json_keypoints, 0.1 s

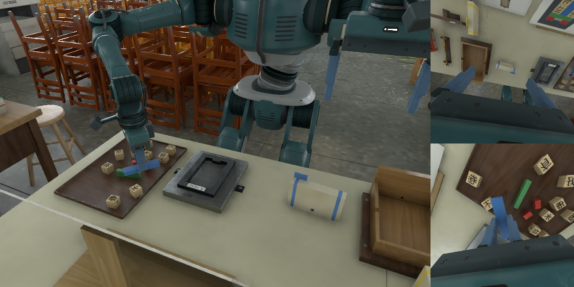R 490 -206 77, 0 0 -100, -64 -77 0, 21. L 482 282 346, 0 0 -100, 0 -100 0, 110. Base. Camera 967 240 538, -76 -36 -54, -42 91 -2
{"right": {"points": [489.7, -205.9, 197.5, 502.8, -190.5, 77.5, 476.8, -222.0, 77.5]}, "left": {"points": [481.7, 281.6, 466.4, 481.7, 216.6, 346.4, 481.6, 346.6, 346.4]}, "base": [0.0, 0.0, 0.000]}

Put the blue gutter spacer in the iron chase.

{"right": {"points": [465.3, -159.5, 197.5, 472.2, -145.9, 77.5, 458.9, -173.7, 77.5]}, "left": {"points": [481.7, 281.7, 466.5, 481.6, 216.6, 346.5, 481.6, 346.6, 346.5]}}
